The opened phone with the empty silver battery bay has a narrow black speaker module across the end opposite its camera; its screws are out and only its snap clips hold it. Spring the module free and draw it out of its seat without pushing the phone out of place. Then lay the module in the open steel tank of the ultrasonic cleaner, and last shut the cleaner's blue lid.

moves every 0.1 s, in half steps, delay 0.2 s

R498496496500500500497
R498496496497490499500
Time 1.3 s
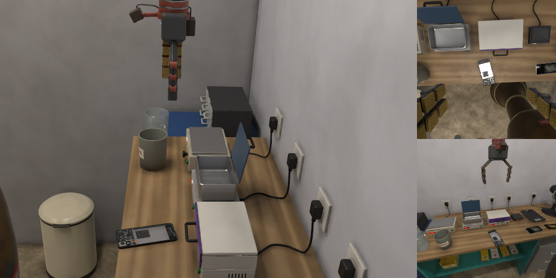C527 R485594502500600500509500400132e408479446

R499496498491476496493
R498496501487468493500
R496496502486466494490
R497496499486466494500
R499496498487464493495
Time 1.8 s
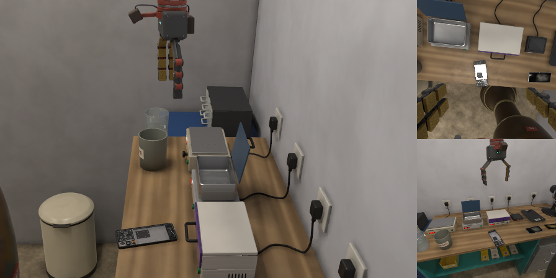C527 R485594503504600494526493404128e408479448

R498496496487464493500
R498496496486466494496
R499496498485466497500
R500496500485466497496
R498496501483466498500
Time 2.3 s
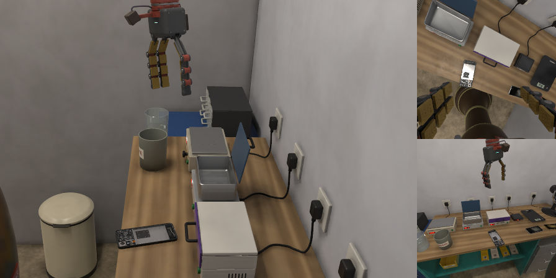C527 R485594503513598483554479419116e407479451

R497496499482468500496
R499496498482468500500
R499496498482468500496
R499496498481466499500
R497496499481466499496
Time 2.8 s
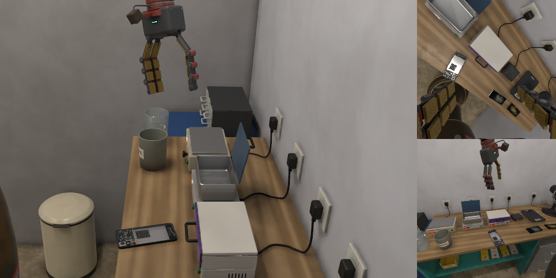C527 R486594503520594473576467444108e406480454

R497496499480468501500
R499496498479470502496
R499496498479470502500
R499496498478470505496
R499494498476470506500
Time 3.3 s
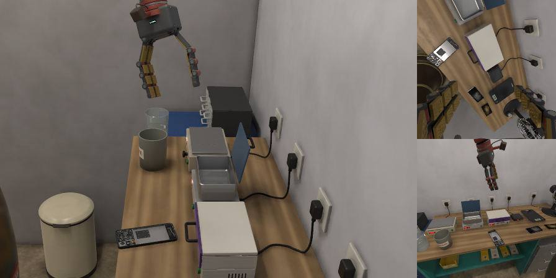C527 R486594504529588463589460476099e406482458

R499494498476472506496
R497496499478472505500
R498494501478470505496
R499494498476470506500
R499496498476472506496
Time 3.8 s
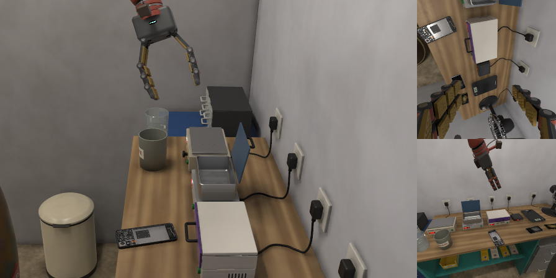C527 R486593505536581454593464510091e406484463

R497496499474474507500
R499494498473474509496
R500494500473476509500
R499496498473476509497
R497494499473476509500
